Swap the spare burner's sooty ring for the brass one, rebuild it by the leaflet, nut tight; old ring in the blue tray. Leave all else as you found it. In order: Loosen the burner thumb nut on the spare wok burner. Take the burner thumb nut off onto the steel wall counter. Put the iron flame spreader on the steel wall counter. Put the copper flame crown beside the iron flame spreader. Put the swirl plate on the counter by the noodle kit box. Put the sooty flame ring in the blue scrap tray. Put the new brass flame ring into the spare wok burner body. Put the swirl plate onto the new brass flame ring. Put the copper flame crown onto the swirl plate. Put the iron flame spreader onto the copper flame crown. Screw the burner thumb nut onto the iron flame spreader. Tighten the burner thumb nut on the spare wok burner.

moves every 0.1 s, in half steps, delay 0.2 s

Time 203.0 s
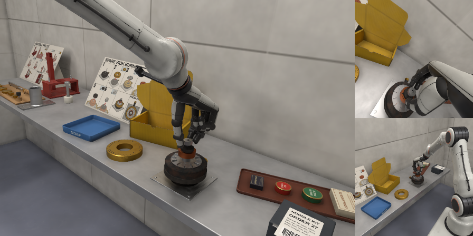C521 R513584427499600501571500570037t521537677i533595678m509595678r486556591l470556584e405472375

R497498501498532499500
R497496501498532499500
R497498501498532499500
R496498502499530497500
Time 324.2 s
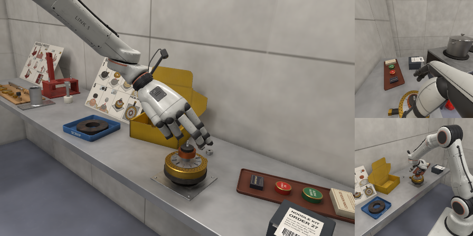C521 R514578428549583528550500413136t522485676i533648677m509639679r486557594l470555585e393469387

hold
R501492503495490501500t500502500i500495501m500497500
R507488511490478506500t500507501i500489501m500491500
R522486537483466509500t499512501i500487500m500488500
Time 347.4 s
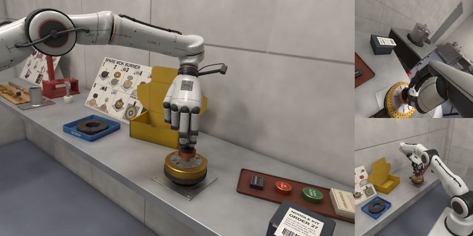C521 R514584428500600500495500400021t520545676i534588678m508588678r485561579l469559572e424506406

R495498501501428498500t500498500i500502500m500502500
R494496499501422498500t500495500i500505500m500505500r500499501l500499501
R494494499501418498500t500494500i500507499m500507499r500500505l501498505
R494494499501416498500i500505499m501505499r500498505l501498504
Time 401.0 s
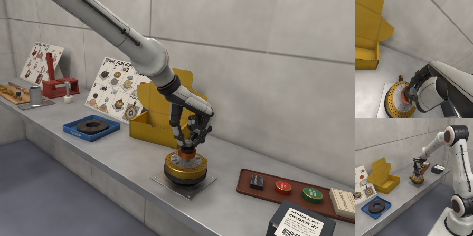C521 R512586428500600501592500540017t516549676i534587678m509589678r486559581l469559573e400470378

R498496499500534500500
R498496499497534501500t515540483
R497496498499538502500
R497496498500548500500
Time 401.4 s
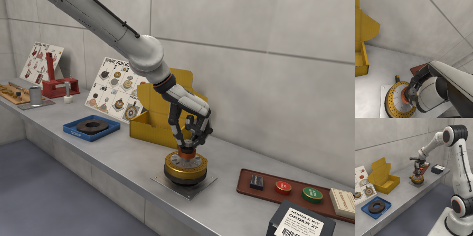C521 R512586428500600501598500518017t515549676i534587678m509589678r486561580l469559572e399469380

R498496499500556500500t517540482m499476489
R498496499499560502500
R498496499499562502500t520540483
R498496503497560501500i496478492m498480491
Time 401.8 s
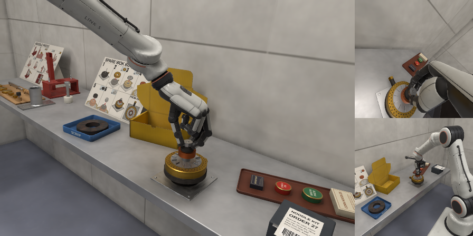C521 R513586428500600501599500483017t513550675i534587678m509588678r486561580l469559572e399470384

R498496503497552501500t522541482
R498496503499530502500
Rt525540482i494478492m501483492
R499496502500504500500
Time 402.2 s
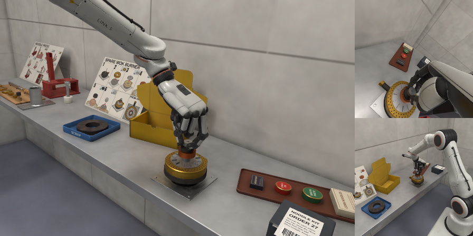C521 R513586427500600500584500446013t511551675i536587678m507584677r486561580l469559572e403475391

Rt526540482i493477491
hold
R500496504501506503500t527540481i493475490m499484492
R502496508502520501500t525541481m499488494
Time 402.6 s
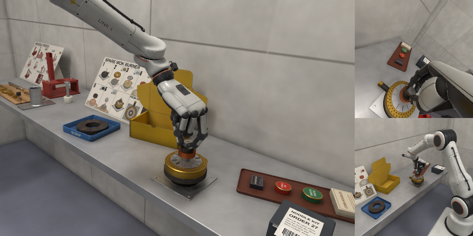C521 R512586427501600500584499445013t513551675i535588678m509582676r486561580l469559572e403475391

R503496511500532500500
R503496511500536500500t525541481m500491496
R503496511502532501500t511539483i497478492m500489494
R504496509502520501500
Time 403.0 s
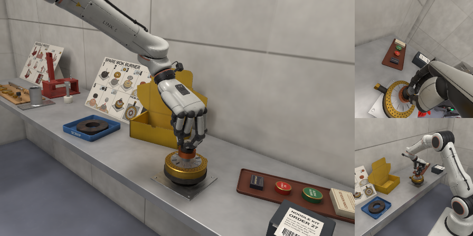C521 R512586427501600499574499432012t515551675i534589678m508579675r486561580l469559572e405477393

hold
Rt515537484m499486493
hold
Rt511525492i497486496m499491496
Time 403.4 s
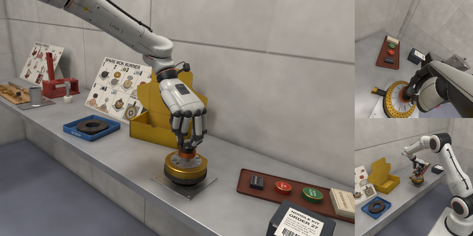C521 R512586427500600499565499424011t511552674i535588678m509581675r486561580l469559572e408481396

R502494508t503506498i499497499m500498499
R502490508t500499500i500501500m501501500
R503484507t501499500i500501500m501501500
R501472505t501499500i500502500m500501500
R498452503t501499500i500502500m500500499
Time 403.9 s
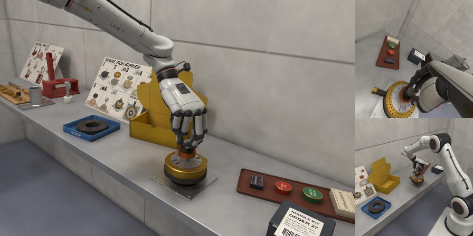C521 R513585427500600499565499424017t510549675i536590678m509585676r486561580l469559572e408481396

R488436497504500498500t504492501i500506500m500506500r500499502l500499502
R467424485511500490500t506486501i499510500m500513501r500498506l501496504
R447424475518498481500t507484502i499512500m500516502r500498504l501498507
R437436469522500476500t506489501i499507500m500510501r500498508l501499505
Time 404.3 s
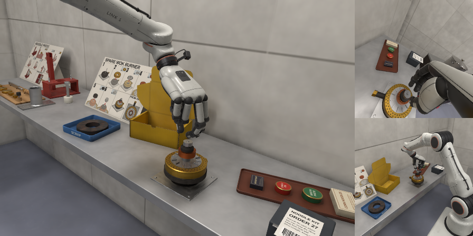C521 R510572427504600503565500424031t514542676i535596678m509592676r486559583l469557574e401474391

R433454467523500474500i499502500r500499507l500500503
R434464470523500474500t502498500m500501500r500499506l500500502
R434464470524500475500t501499500l500500502
R445470474519500479500r500500502l501500502
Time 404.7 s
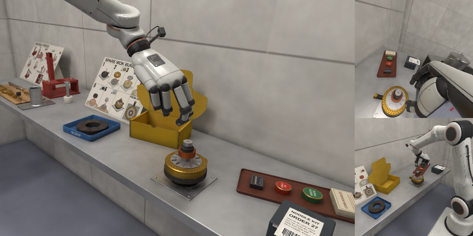C521 R499562422522596518565499424050t520531677i534603678m509602678r486557591l469556580e384463380

R463480480513502487500l501500502
R478490489506502494500r500500501l501500503
R493496496503500499500
R498500499
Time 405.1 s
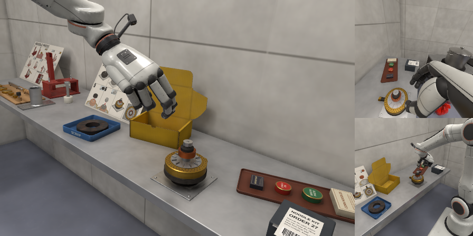C521 R490556418536588530565500424051t521531677i534603678m509602678r486557593l470556583e364458367

hold
hold
hold
hold
R503498499
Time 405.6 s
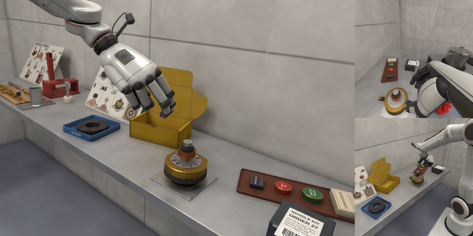C521 R489556418536588531565500424051t521531677i534603678m509602678r486557594l470556584e364458367

hold
hold
hold
hold
hold
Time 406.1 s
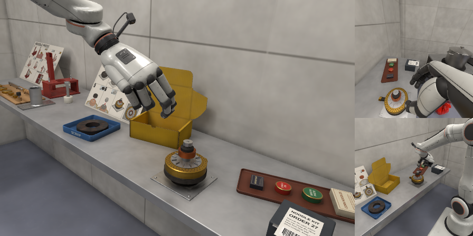C521 R490556418535588531565500424051t521531677i534603678m509602678r486557594l470556584e365458367

hold
hold
hold
hold
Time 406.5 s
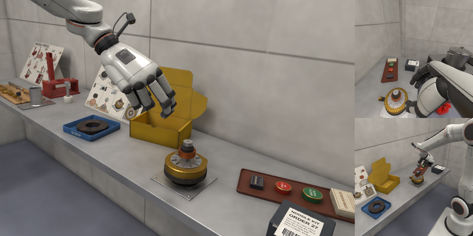C521 R490556418536588531565500424051t521531677i534603678m509602678r486557594l470556584e365458367

hold
hold
hold
hold
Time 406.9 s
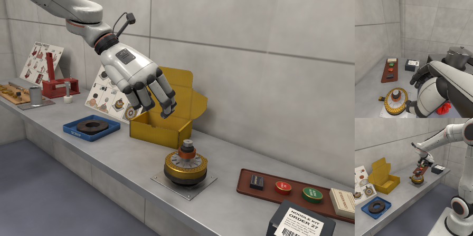C521 R490556418536588531565500424051t521531677i534603678m509602678r486557594l470556584e365458367

done
